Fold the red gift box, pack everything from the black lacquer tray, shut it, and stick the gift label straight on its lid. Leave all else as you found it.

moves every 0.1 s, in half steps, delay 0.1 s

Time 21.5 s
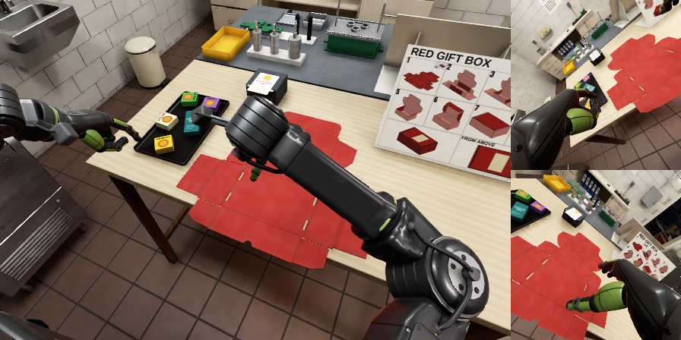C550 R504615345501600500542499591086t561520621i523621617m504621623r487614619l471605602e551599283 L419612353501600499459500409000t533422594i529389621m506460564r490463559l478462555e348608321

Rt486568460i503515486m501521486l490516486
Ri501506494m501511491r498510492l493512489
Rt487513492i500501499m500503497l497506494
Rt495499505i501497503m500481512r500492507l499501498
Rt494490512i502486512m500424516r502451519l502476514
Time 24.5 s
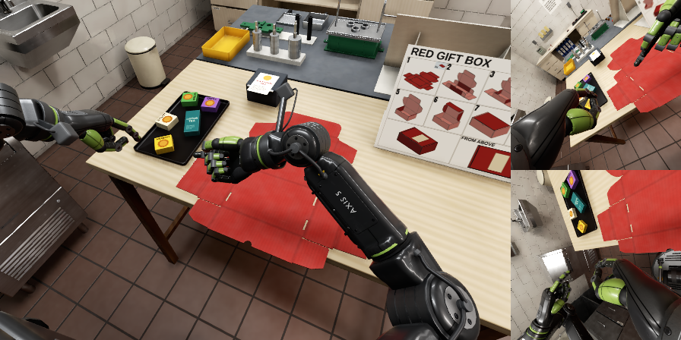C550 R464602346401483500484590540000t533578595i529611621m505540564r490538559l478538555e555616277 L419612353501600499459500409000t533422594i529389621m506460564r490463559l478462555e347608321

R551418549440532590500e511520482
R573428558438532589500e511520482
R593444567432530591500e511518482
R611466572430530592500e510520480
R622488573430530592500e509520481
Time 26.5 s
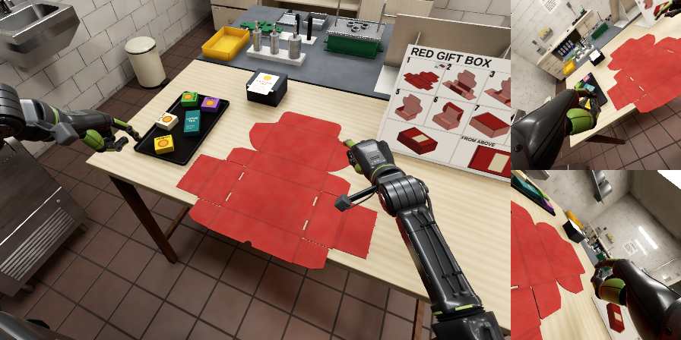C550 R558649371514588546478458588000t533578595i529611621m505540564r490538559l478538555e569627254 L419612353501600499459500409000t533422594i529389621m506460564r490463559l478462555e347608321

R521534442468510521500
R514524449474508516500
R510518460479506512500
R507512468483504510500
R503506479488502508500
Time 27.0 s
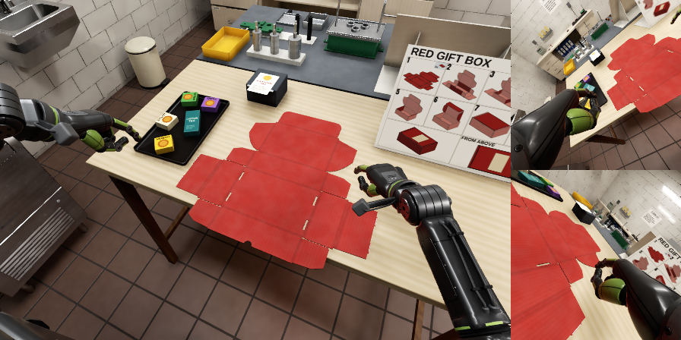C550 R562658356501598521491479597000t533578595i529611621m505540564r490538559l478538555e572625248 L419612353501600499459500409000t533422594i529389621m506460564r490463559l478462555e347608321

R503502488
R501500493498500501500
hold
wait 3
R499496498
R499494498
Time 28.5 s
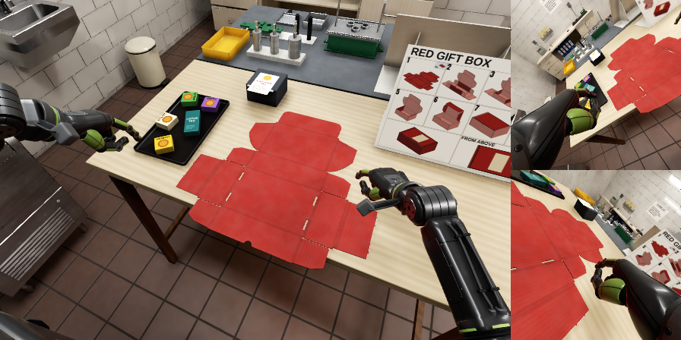C550 R563658354498598517492483598000t533578595i529611621m505540564r490538559l478538555e573624247 L420612353501600499459500409000t533422594i529389621m506460564r490463559l478462555e348608321

L554572570508502498500
L557574571508502498500
L556572569509500496500
L554570568511500495500
L554572568510500498500
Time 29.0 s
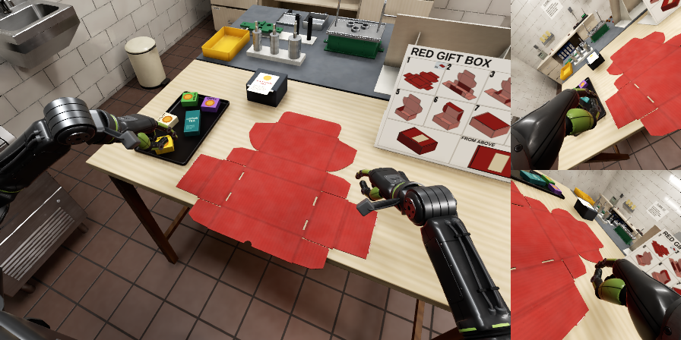C550 R563659354498599517492483598000t533578595i529611621m505540564r490538559l478538555e573624247 L434630372503600505458506409000t533422594i529389621m506460564r490463559l478462555e357620327

L554572570510500498500
L554570570510500498500
L554572570510502498500
L554572570511502495500
L548562560509500496500
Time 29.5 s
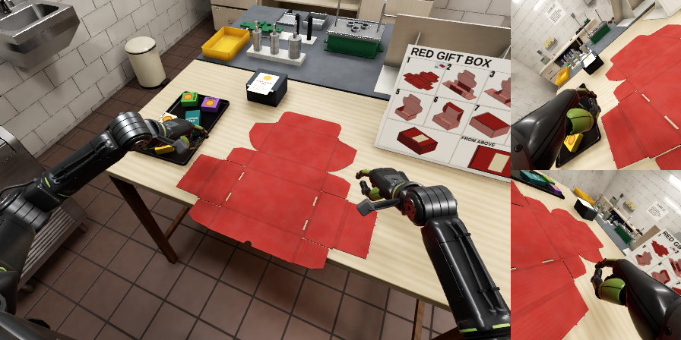C550 R563659354499599517492483598000t533578595i529611621m505540564r490538559l478538555e573624247 L449650391505599511458513410000t533422594i529389621m506460564r490463559l478462555e371631330

L527536534
hold
hold
hold
L498498501502500499500
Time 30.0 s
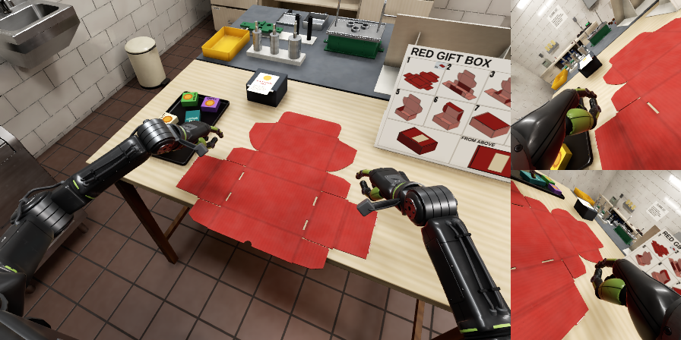C550 R563659354498598517492483598000t533578595i529611621m505540564r490538559l478538555e573624247 L456659400507599515458516411000t533422594i529389621m506460564r490463559l478462555e378635331

R499508498 L499508498
R499540494 L499538489
R500566487500498500500 L499566483e492522484
R500572487 L499572483500498500500e494524483
R501564488 L497562488
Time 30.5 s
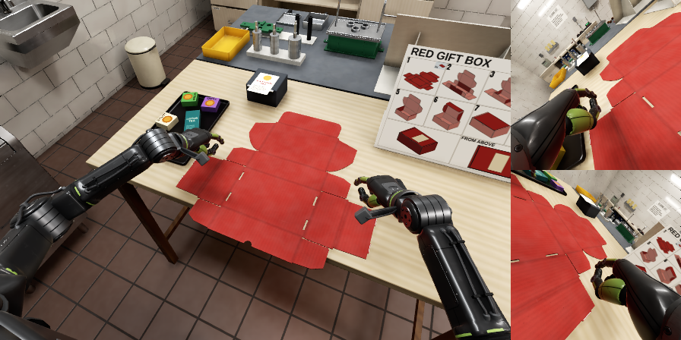C550 R563667353498599517491483598000t533578595i529611621m505540564r490538559l478538555e572627245 L456667398507599515458517411000t533422594i529389621m506460564r490463559l478462555e377638329

R498556492 L498554490
R497540495 L499540494
R497522495i499498501 L500520496
R498518496 L499516498i500503501
Ri500496502 Li500504502
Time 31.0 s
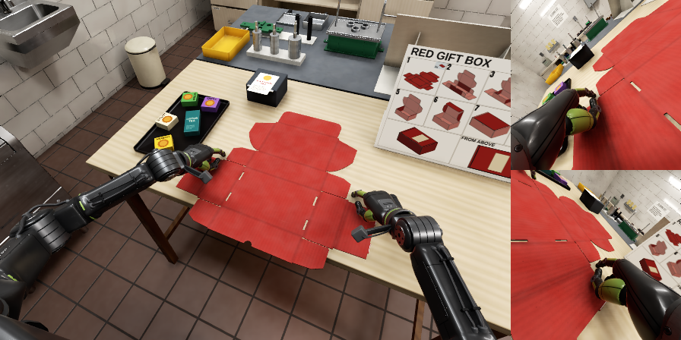C550 R563677351498598520491480598000t533578595i529614619m505540564r490538559l478538555e571632243 L455678396508598517460519411000t533422594i529386619m506460564r490463559l478462555e376643326

Ri500495502
R497512497i500494502 L503510497
R494502492i500494503 L510502484i500506502
R492496484 L516496473i501507503
R494496474i501493503 L513496465
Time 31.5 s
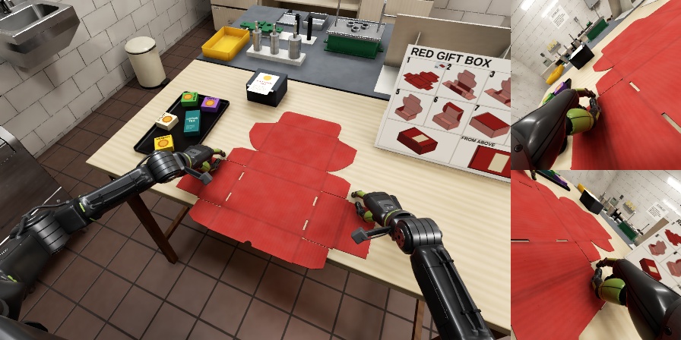C550 R563677351498598520491480598000t533578595i528614619m505540564r490538559l478538555e571632243 L456678395508598518460519410000t533422594i528386620m506460564r490463559l478462555e376643325

R497496460i501492503 L505500458496502502500i502507503
R501498449i501490503 L502500446i501507503
R503500441 L503500441
R503500441i500492503 L505502440i501507502
R503502446 L505502445i501505502
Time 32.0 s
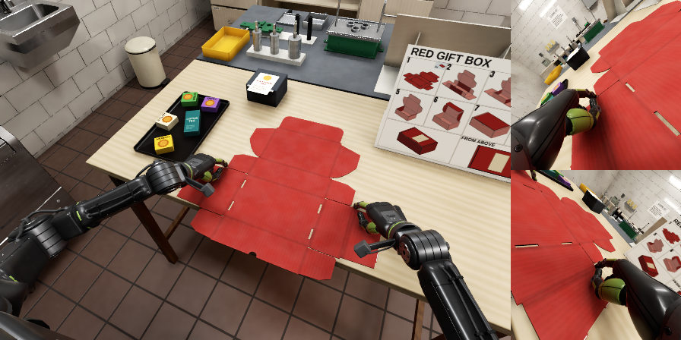C550 R562676341498598518491481598000t533578595i530609621m505540564r490538559l478538555e574631233 L458677385508598517460519410000t533422594i529389622m506460564r490463559l478462555e374645323

R503502454i499495502 L503504454i501505501
R501502469 L500504467i501506501
R499502483 L500502480i501505501
R502496495 L499496494i500506502
R510476502i499496501 L498476510e501482517
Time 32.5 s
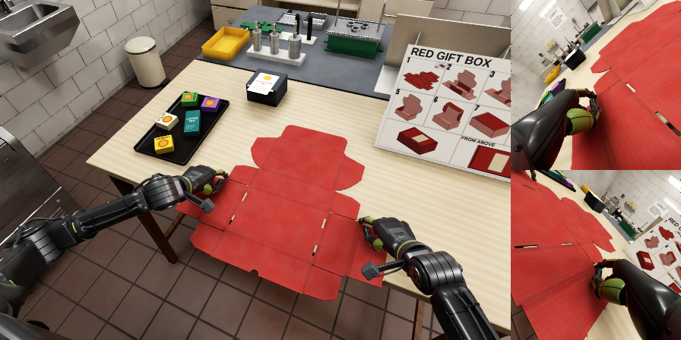C550 R563676331498598518491482598000t533578595i529609622m505540564r490538559l478538555e576628224 L459677375508598517460519410000t533422594i529391621m506460564r490463559l478462555e372647320

R513450509 L493448519
R504420509i500501499 L488420517i500499500
R494418505i500504499 L486418509i500496499
R493450499i501505499 L490450502i500495498
R496482500 L496482500
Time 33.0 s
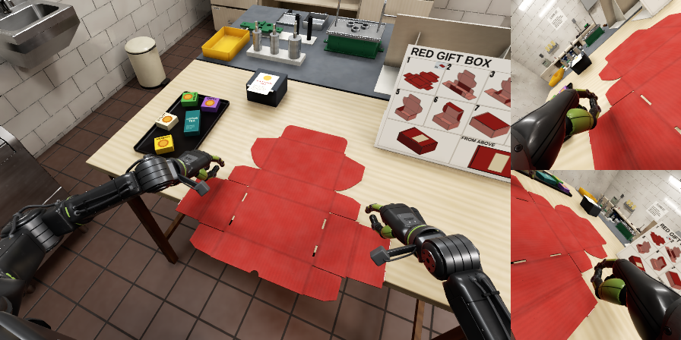C550 R565663333498599517491483598000t533578595i529606622m505540564r490538559l478538555e578624226 L457663378507598516459517411000t533422594i529394623m506460564r490463559l478462555e372641325

Ri500501499
hold
R499498498
hold
L498496496
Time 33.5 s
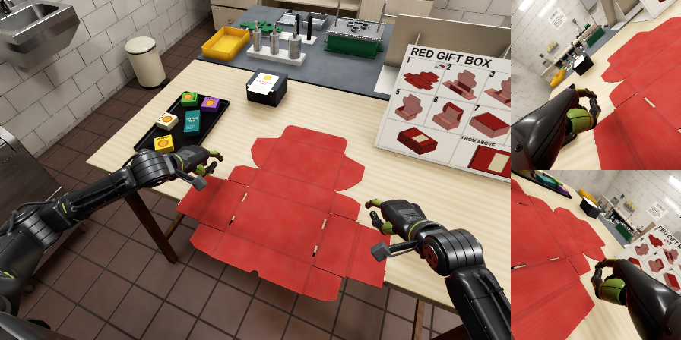C550 R564661333498599517491483598000t533578595i529609621m505540564r490538559l478538555e578623226 L457661378507599516459517410000t533422594i529390621m506460564r490463559l478462555e372640326

hold
hold
L497498499
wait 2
Rt502501500i500504499m500499502
Rt512507497i500514493m500499522r500496507l501499502
Rt519514492i499521488m499530556r499509543l499500522
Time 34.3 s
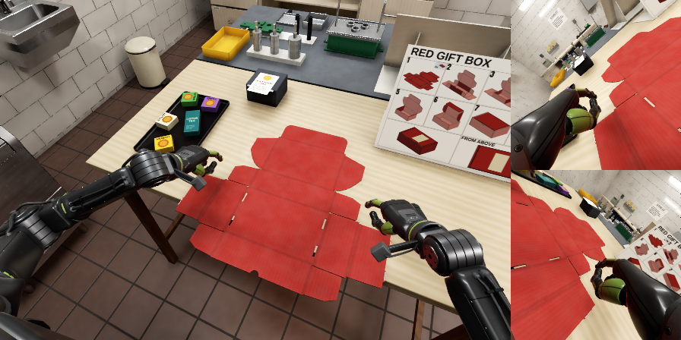C550 R564661333498599517491483598000t534579595i529612620m505539566r490538559l478538555e578623226 L456661378507598516459517411000t533422594i529390621m506460564r490463559l478462555e372640326

Rt520520485i498528479m499588552r494556561l490526547
Rt513520481m499612516r493603535l481571538
Rt504514485m500587483r494595503l482584508
Ri500504495l487559486
Rt498502499l498524484
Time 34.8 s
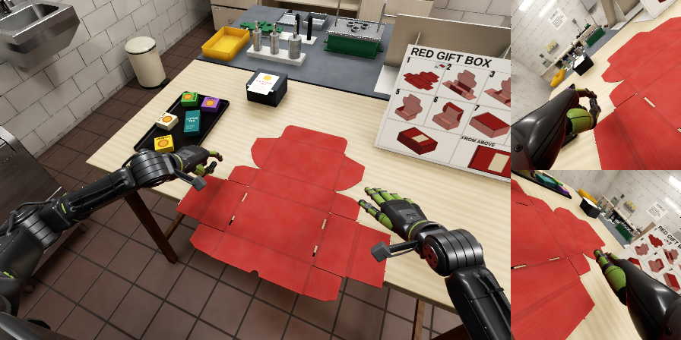C550 R564661333498599517491483598027t557603575i527642599m504648608r483632609l460609597e578623226 L456661378507599516459517410000t533422594i529390621m506460564r490463559l478462555e372640326

R497498497502500499500t501499500m500503497r499508492l501507494
R470508474507492501500r499506493l502504497 L506498499498510501500
R432524443518480505500t500500499 L515500504497524503500
R406532422523472507500t499501500 L519498507496532506500
R399534417524472509500r500501499 L520498506496534506500
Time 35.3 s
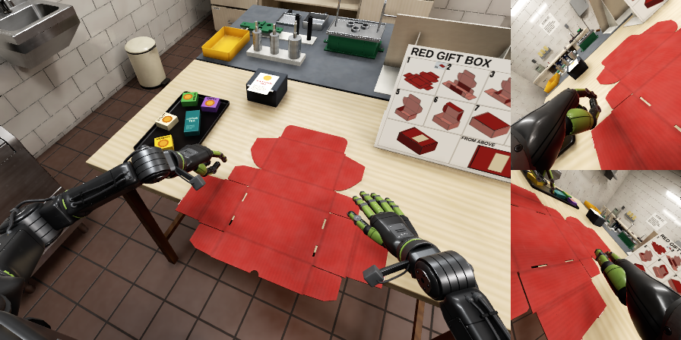C550 R555665326494597525482474595030t557603574i527643597m504653602r482644598l460623585e578624219 L459661379507599513448515416000t533422594i529390621m506460564r490463559l478462555e372639327

R400536418524472509500 L522500505496536506500
R401538420524470509500 L521502508496534506500
R420530436519476507500t501500500 L517500508497528503500
R445518457511486506500 L511498504498518501500
R460512470509488505500 L507498501498512501500
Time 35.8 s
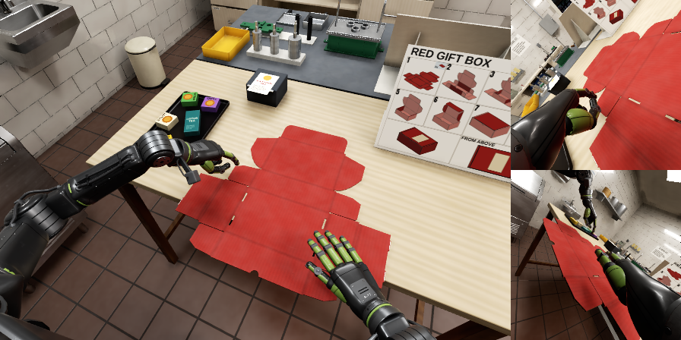C550 R531673307480589541464455581030t557604574i527643597m504653602r482645597l460623585e577620202 L464661380505600508425509434000t533422594i529390621m506460564r490463559l478462555e375635330

R461512474508488503500t497501500e507480506 L505500502499512503500
R464512475508490503500e510474513 L505500502499512503500
R461512472508490503500e509478515 L507498501498512501500
R450522468511492504500t501500500e501506506 L510500502497516503500
R436532466513496505500e492534502 L513498505497522503500
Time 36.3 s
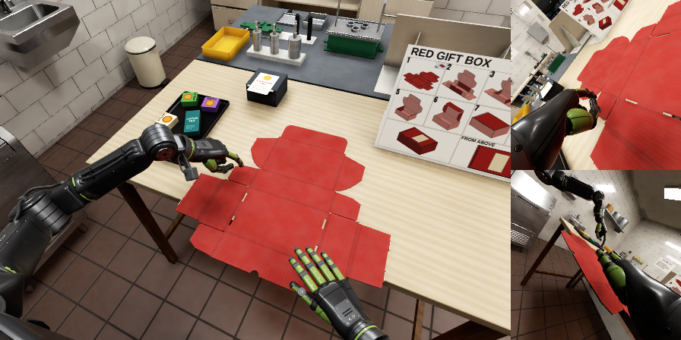C550 R521677300473585546458447574029t554605574i527643597m504653602r482645597l460623585e578616203 L467662381504600506418507444000t533422594i529390621m506460564r490463559l478462555e378634332

R425542467514500507500t501500500e485556500 L515500504497526503500
R415552473515508508500t501500500 L519500507498528505500
R407564479517516508500 L519502509496532506500
R409574485517522508500 L521500508496534506500
R420576493514524507500t499500500 L521500508496534506500
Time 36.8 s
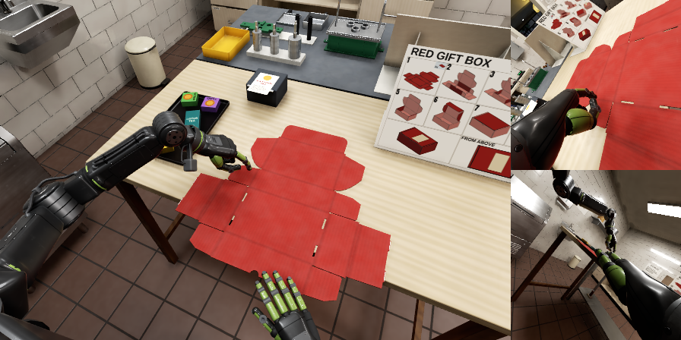C550 R499691294471575559467434568030t557604574i527643597m504653602r482645597l460623585e573633204 L472662383500600502405501468000t533422594i529390621m506460564r490463559l478462555e385632335

R442576507511526506500l500501499 L523506507496536506500
R471568527508526503500l500499500 L524516509496536506500
R499542551503516501500l500500499 L526536512497534508500
R519514569499506498500r500498502l500499500 L525552515500530509500
R529502577r499497504e504502547 L513556509501518506500
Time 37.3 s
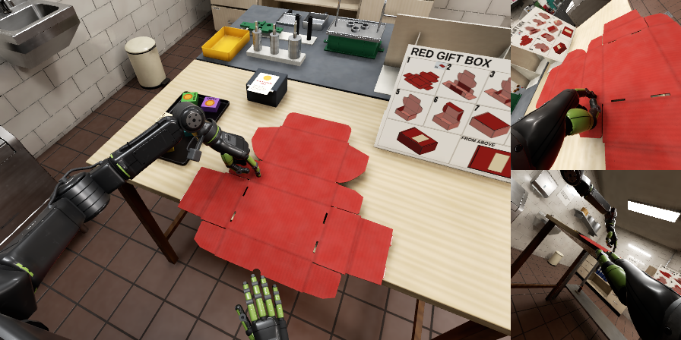C550 R490707302481569570482428567030t555604574i527643597m504653602r484649593l460623585e557656209 L478668385495600499400495500000t533422594i529390621m506460564r490463559l478462555e400629339

R528500575496500500500r498496505 L503544503
R518498549494500501500r496496506 L495530498
R509498524r492494507 Li501507503
Rr492494508 L494524496i502509505
Rr491495505 Li502511505
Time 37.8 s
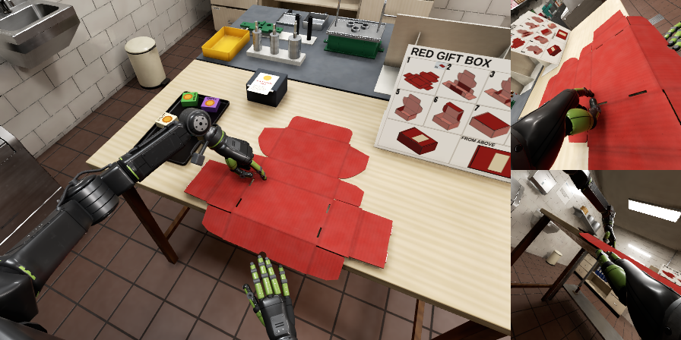C550 R494707312482569570482427566030t555604574i527643597m504653602r488647595l460622585e557657217 L480673386497600500400497504000t533422594i525382618m506460564r490463559l478462555e405630338

Rr490493507 Li503512505
R507490510r493491509 L496522495501502511500
R508458507491498500500r492491509 Li504513505
R510422507488496499500r491498501 Li504512505
R511400510488494499500r490504494e547448502 Li504513505
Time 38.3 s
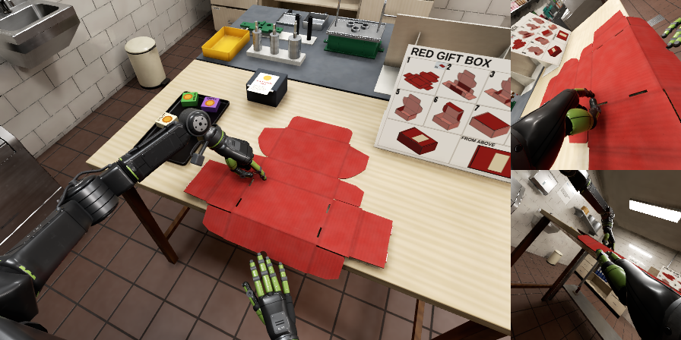C550 R495701312482570569480429567030t555604574i527643597m504653602r486633610l460622585e558655216 L480673386498600501400498504000t533422594i525383619m506460564r490463559l478462555e404630338

R512396512487490500500r491509488e555436519
R518396520485484496500r493510487e562420533 Li507516506
R522402527482480495500r494508488 Li508517506
R526406537480480496500r495507491 Li509518506
R525414539480480494500r496506493 Li510519507
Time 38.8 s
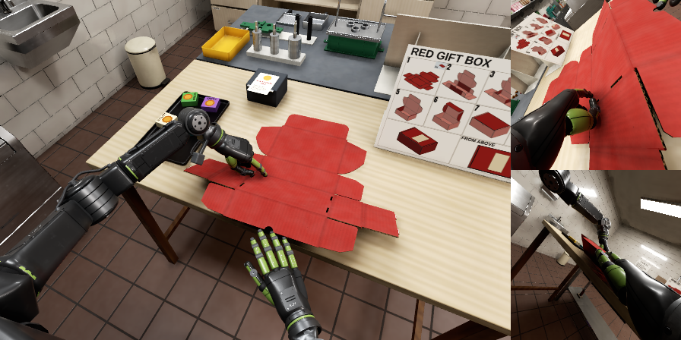C550 R499676315477577560471436571030t555604574i527643597m504653602r478641599l461622585e571639220 L481672387499600501400499503000t533422594i523383618m506460564r490463559l478462555e404630339

R519432531482484495500m498500500r498506493e539384559 Li509520507
R514452525484490494500m497496505r499503497e526386561 Li510521507
R512462521484492494500m498494507r499506494e515384561 Li509524507
R511464519487494495500r500503498e508382556 L490532487i509525507
R512468516487496495500r501506495e500396547 Li509526507
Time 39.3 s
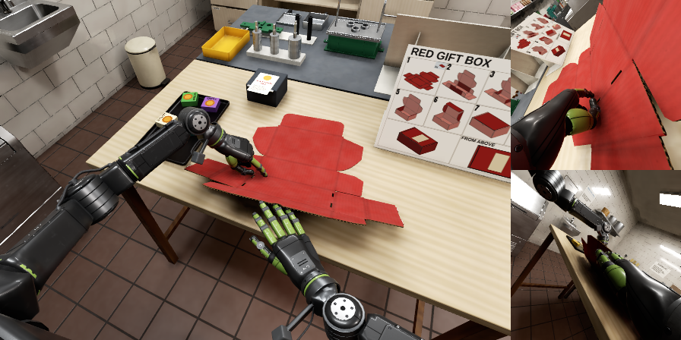C550 R503661321475584548460445574033t555604574i527643597m504659594r478642599l460622585e580612233 L481672388500600501400500502000t533422594i525384619m506460564r490463559l478462555e404630338

R510480511r501505495e498436525 Li509527507
R502492504495498498500m500494507r502504496e497472512 Li509528506
Rm500499501r502502498
Rm501501499r502501499 Li507528506
Rr500501499
